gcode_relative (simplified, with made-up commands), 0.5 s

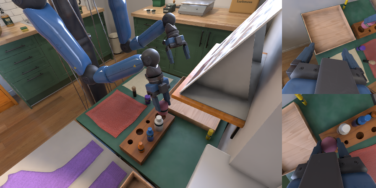R 554 -55 113, 36 -11 -93, -29 -96 0, 49. L 480 245 184, 56 -32 -76, -50 -87 0, 94. Base. Camera 781 -453 608, -49 55 -68, 79 61 -7

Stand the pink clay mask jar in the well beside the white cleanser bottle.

T1 G91 G1 X-7.2 Y-3.7 Z-21.7 A0.0 B-0.1 C-3.0 S41.8
